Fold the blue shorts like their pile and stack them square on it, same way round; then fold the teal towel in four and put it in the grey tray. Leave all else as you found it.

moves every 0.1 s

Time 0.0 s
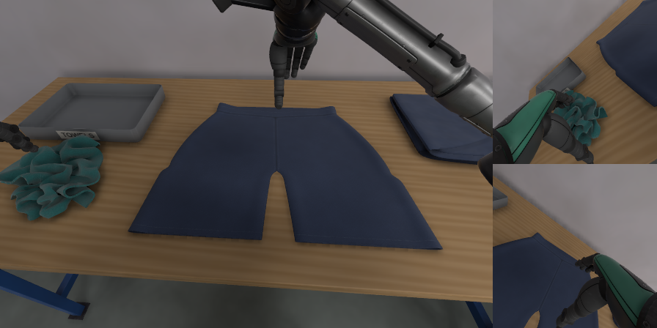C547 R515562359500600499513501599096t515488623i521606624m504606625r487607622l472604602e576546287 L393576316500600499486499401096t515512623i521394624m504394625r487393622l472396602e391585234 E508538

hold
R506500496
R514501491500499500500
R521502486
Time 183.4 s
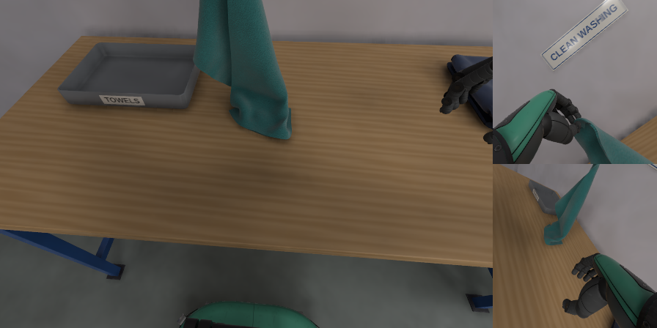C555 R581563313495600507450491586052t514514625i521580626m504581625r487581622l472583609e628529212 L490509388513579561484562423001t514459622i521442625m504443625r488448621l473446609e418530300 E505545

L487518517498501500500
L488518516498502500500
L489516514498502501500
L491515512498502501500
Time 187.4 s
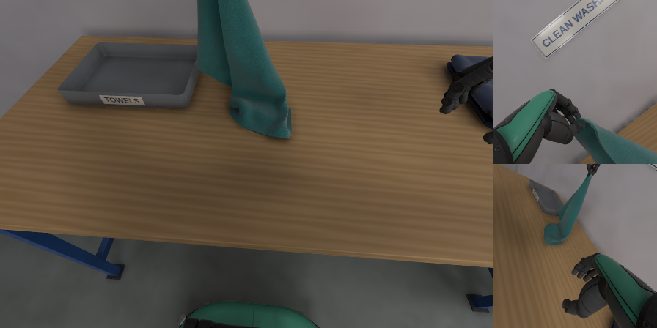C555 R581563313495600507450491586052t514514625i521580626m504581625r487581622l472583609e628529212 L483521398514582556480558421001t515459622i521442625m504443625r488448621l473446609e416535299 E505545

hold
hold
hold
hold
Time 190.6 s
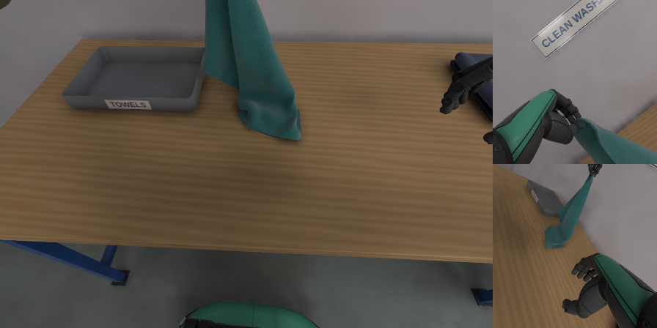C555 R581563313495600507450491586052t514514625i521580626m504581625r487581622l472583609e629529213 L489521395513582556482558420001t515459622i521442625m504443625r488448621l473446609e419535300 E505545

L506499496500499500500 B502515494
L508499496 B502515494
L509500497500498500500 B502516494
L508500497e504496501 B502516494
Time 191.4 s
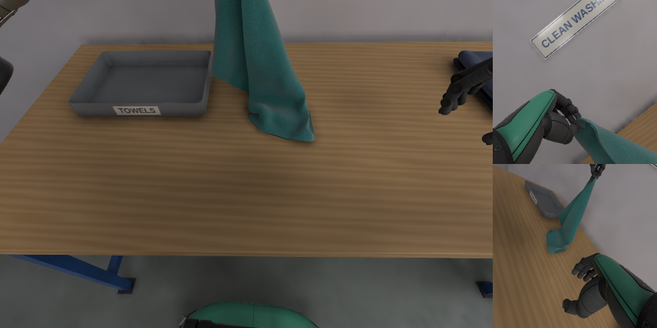C555 R581563314495600507450491586052t514514625i521580626m504581625r487581622l472583609e629529213 L495521392511582557485558420001t515459622i521442625m504443625r488448621l473446609e423534301 E505545

L508499496 B502517493
L508500497500499500500 B502517494
L508500497500499500500 B502517494
L508499496500498500500 B502517493
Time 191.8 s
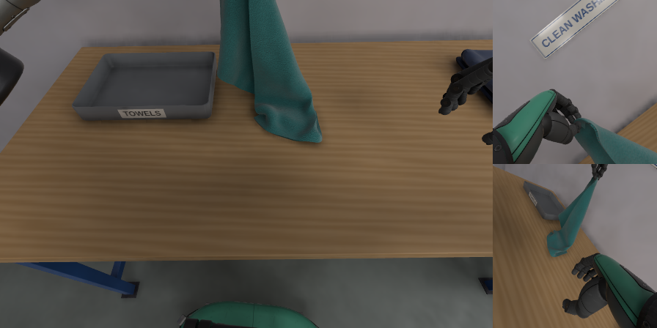C555 R581563314495600507450491586052t514514625i521580626m504581625r487581622l472583609e629529213 L499521391509582557487557419001t515459622i521442625m504443625r488448621l473446609e426533302 E505545

L508499497 B502517493
L508499497500499500500 B502516494
L507500497 B501515494
L508500497500499500500 B501515494
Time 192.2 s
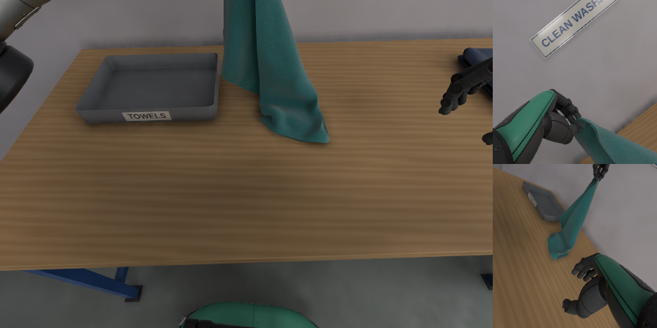C555 R582563314495600507450491586052t514514625i521580626m504581625r487581622l472583609e628529212 L502521390509582557488557419001t515459622i521442625m504443625r488448621l473446609e428533303 E505545

L509499496 B502515494
L507499497500498500500 B502514494
L506500499 B501513495
L506499498 B501512495
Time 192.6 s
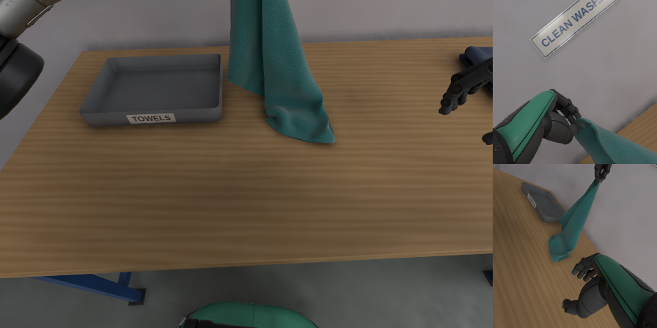C555 R582563314495600507450491586052t514514625i521580626m504581625r487581622l472583609e629529212 L505521389507582557490557418001t515459622i521442625m504443625r488448621l473446609e431533303 E505545

L506499497 B501511495
L506499497500499500500 B501510496
L505500498 B501510497
L504499499 B501509497
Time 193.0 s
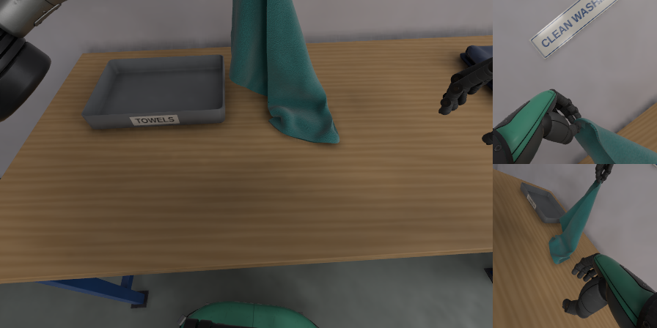C555 R581563314495600507450491586052t514514625i521580626m504581625r487581622l472583609e628529213 L507521388507582557491557418001t515459622i521442625m504443625r488448621l473446609e433532304 E505545

L503499499500499500500 B501507497
L503499498 B501506497
L504499498 B501505498
L503500499 B500504498
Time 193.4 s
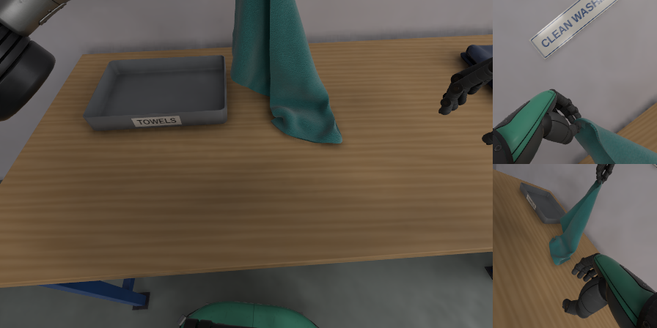C555 R581563314495600507450491586052t514514625i521580626m504581625r487581622l472583609e628529212 L509521388506582557492557418001t515459622i521442625m504443625r488448621l473446609e434532304 E505545

hold
B500502499
hold
hold
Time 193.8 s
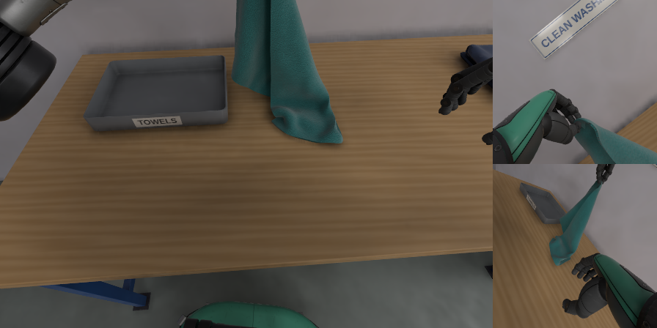C555 R582563314495600507450491586052t514514625i521580626m504581625r487581622l472583609e628529212 L509521388506582557492557418001t515459622i521442625m504443625r488448621l473446609e434532304 E505545

hold
hold
hold
hold
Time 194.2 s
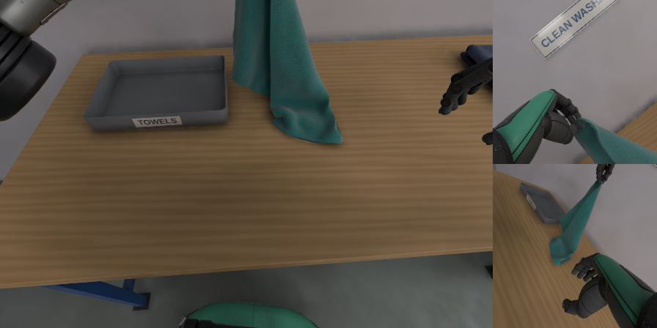C555 R581563314495600507450491586052t514514625i521580626m504581625r487581622l472583609e628529212 L509521388506582557492557418001t515459622i521442625m504443625r488448621l473446609e434532304 E505545

hold
hold
hold
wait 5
R491501505501502500500m500499500
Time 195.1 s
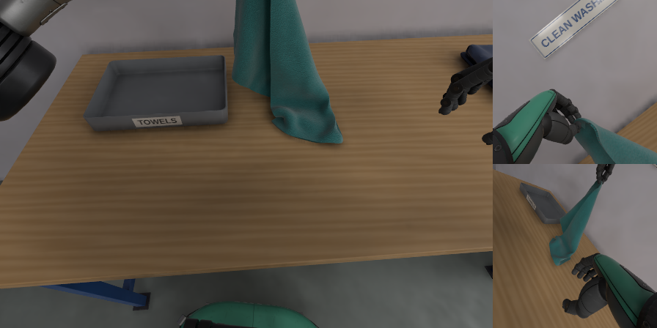C555 R581563314495600507450491586052t514514625i521580626m504581625r487581622l472583609e628529212 L509521388506582557492557418001t515459622i521442625m504443625r488448621l473446609e434532304 E505545

R481502512502504500500i500499500r500499500l500499500
R475504516503505501500
R474505517504506501500t501501500
R472505518504507500500i500499500m500499500r500499500l500499500
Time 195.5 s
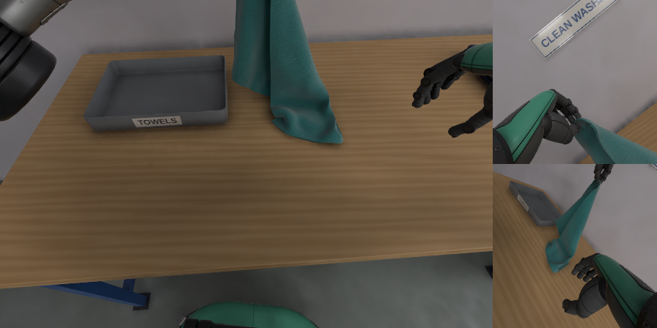C555 R572565320495599511456488589051t515514625i521579626m504580625r487580622l472582609e629531221 L509521388506582557492557418001t515459622i521442625m504443625r488448621l473446609e434532304 E505545

R470506520505507500500r500499500l500499500
R468507522505508501500t500505500i500497500m500499500l500499500
R468508522505508501500t500502500i500498500m500498500r500498500l500498500
R468510523505508501500t500505500i500497500
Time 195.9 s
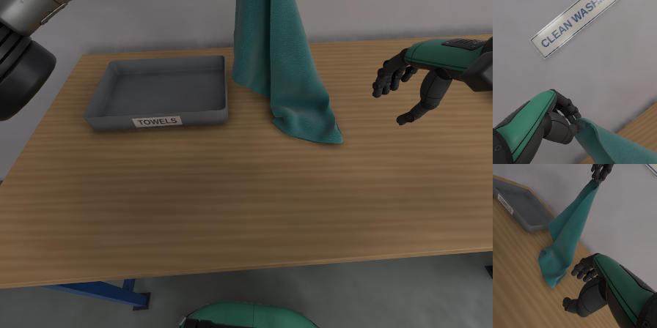C555 R560568328496598517465483592047t515517625i521578626m504579625r487579622l472581609e627535236 L509521388506582557492557418001t515459622i521442625m504443625r488448621l473446609e434532304 E505545

R468512523506509501500t499500500i500499500m500498500r500498500l500498500
R469512523506510500500e486511541
R470513523506510500500t500500499i500499500r500498500l500499500
R471514523506509501500t501500500m500499500l500499500
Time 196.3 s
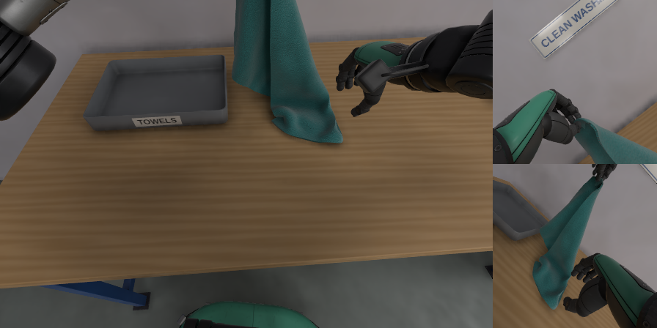C555 R545573340498597526480474594044t515518624i521576626m504577625r487577622l472579609e621540254 L509521387506582557492557418001t515459622i521442625m504443625r488448621l473446609e434532304 E505545

R472516522505509501500l500498500
R474517521505510500500t500504500i500497500m500499500
R476517521506510500500t500502500i500498500m500498500r500498500
R478518520506509500500t500505500i500497500l500499500
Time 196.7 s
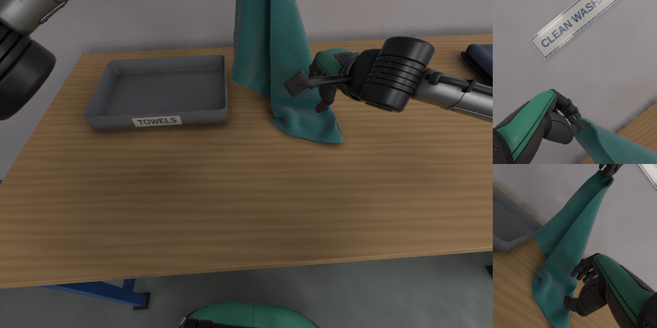C555 R535579348501595532492468594040t515520624i521574626m504576625r487576622l472577609e611547268 L509521387506582557492557418001t515459622i521442625m504443625r488448621l473446609e434532304 E505545

R480518519505509501500t499500500i500499500m500498500l500499500
R482518518505509501500
R484518517505508500500t500499500r500499500l500498500e475512517
R486518515505508500500m500499500e477510514
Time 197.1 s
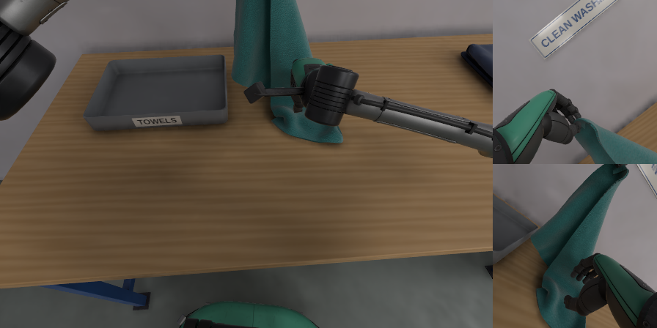C555 R526588358505592539506461592037t515521624i521572626m504573625r487574622l472576609e599554277 L509521387506582557492557418001t515459622i521442625m504443625r488448621l473446609e434532304 E505545

R488517514505508500500i500499500m500499500r500498500
R490516512504507501500t500501500m500499500
R492516511503506501500t500501500
R493513510503505500500t500505499i500497499m500499499
